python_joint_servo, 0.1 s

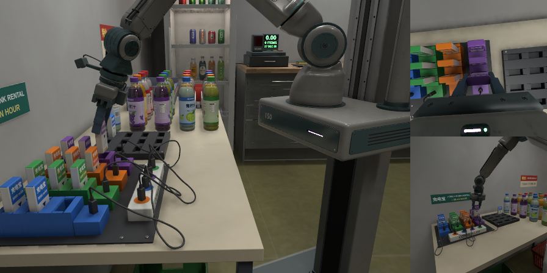R joints 33 46 28 99 -53 27 51, 648 -153 137, 32 -13 -94, -38 -93 0, 45. Torso joints 591. Base. Camera 706 686 357, -38 -87 -30, -92 40 0
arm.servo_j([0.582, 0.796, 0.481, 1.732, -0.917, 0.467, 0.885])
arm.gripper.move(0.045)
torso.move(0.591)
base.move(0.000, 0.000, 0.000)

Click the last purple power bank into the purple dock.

arm.servo_j([0.552, 0.824, 0.440, 1.731, -0.942, 0.430, 0.917])
arm.gripper.move(0.035)
